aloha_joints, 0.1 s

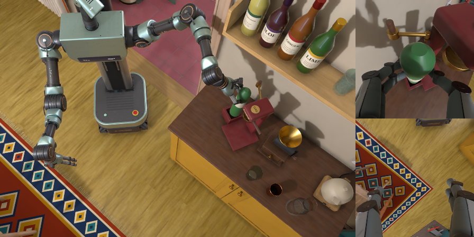R joints 57 0 58 0 -116 -90, 657 -237 840, 0 0 -100, 0 100 0, 126, tips 0 -75 146, 12 74 147, -12 74 147. L joints -7 128 84 -94 79 -6, 464 701 1133, 9 68 -73, 99 -13 1, 45, tips 0 35 145, 12 -31 147, -12 -25 146. Torso joints 564. Camera 1045 302 2383, -36 6 -93, 9 100 3
[-0.129, 2.242, 1.465, -1.649, 1.374, -0.103, 0.36, 0.000, 0.035, 0.145, 0.012, -0.031, 0.147, -0.012, -0.025, 0.146, 1.003, 0.001, 1.017, 0.000, -2.019, -1.572, 1.00, 0.000, -0.075, 0.146, 0.012, 0.074, 0.147, -0.012, 0.074, 0.147, 0.564]

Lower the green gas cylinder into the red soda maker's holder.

[-0.140, 2.241, 1.493, -1.667, 1.386, -0.039, 0.24, 0.000, 0.001, 0.133, 0.012, 0.000, 0.136, -0.012, -0.003, 0.139, 1.002, 0.002, 1.020, 0.001, -2.020, -1.572, 1.00, 0.000, -0.075, 0.146, 0.012, 0.074, 0.147, -0.012, 0.074, 0.147, 0.564]
